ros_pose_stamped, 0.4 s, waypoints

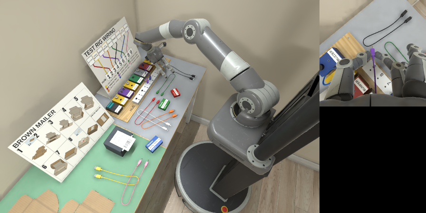R 697 -200 870, -27 -46 -85, -86 51 0, 7, tips 0 -16 175, 30 100 174, 0 15 179, -30 101 174. Base. Camera 64 595 1777, 37 -44 -82, -76 -65 0
pose: {position: {x: 0.6966, y: -0.2004, z: 0.8696}, orientation: {x: 0.476, y: -0.834, z: 0.139, w: 0.241}}
gripper: {position: 0.0072}
thumb: {thumb_x: 0.0000, thumb_y: -0.0159, thumb_z: 0.1755}
index: {index_x: 0.0303, index_y: 0.1001, index_z: 0.1741}
middle: {middle_x: 0.0000, middle_y: 0.0147, middle_z: 0.1788}
ring: {ring_x: -0.0303, ring_y: 0.1006, ring_z: 0.1740}
base: {forward: 0.0000, left: 0.0000, turn_left: 0.000}

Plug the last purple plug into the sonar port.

pose: {position: {x: 0.6944, y: -0.1988, z: 0.8742}, orientation: {x: 0.478, y: -0.838, z: 0.129, w: 0.227}}
gripper: {position: 0.0000}
thumb: {thumb_x: 0.0000, thumb_y: -0.0101, thumb_z: 0.1736}
index: {index_x: 0.0303, index_y: 0.1005, index_z: 0.1735}
middle: {middle_x: 0.0000, middle_y: 0.0040, middle_z: 0.1748}
ring: {ring_x: -0.0303, ring_y: 0.1006, ring_z: 0.1739}
base: {forward: 0.0002, left: 0.0000, turn_left: 0.000}
